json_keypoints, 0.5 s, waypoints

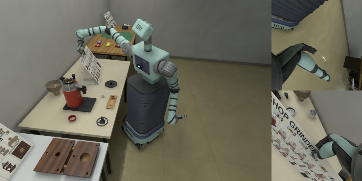R 374 -629 970, -45 22 -87, 78 -37 -50, 0, tips 12 32 105, 17 45 105, 3 44 106. L -130 396 583, -89 44 7, 31 49 82, 81, tips 13 10 103, 18 -89 104, 3 -90 105. Base. Camera 882 800 1633, -52 -59 -62, -77 63 5
{"right": {"points": [427.9, -655.1, 1073.5, 366.0, -625.0, 974.6, 381.8, -632.5, 964.5], "thumb": [12.5, 31.6, 104.7], "index": [16.8, 44.9, 105.2], "middle": [3.2, 43.9, 106.3]}, "left": {"points": [-22.9, 342.2, 574.7, -114.7, 420.2, 623.9, -145.5, 370.9, 541.8], "thumb": [12.7, 10.3, 103.3], "index": [17.8, -89.0, 104.3], "middle": [3.5, -89.5, 105.2]}, "base": [0.0, 0.0, 0.000]}

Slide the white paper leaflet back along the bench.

{"right": {"points": [427.7, -655.0, 1073.0, 355.6, -620.0, 980.7, 391.8, -637.3, 957.6], "thumb": [12.4, 17.0, 104.2], "index": [16.8, 60.6, 105.3], "middle": [3.2, 59.7, 105.4]}, "left": {"points": [-22.9, 342.1, 575.0, -114.8, 420.2, 623.9, -145.5, 370.7, 541.9]}, "base": [-0.2, -0.1, 0.000]}
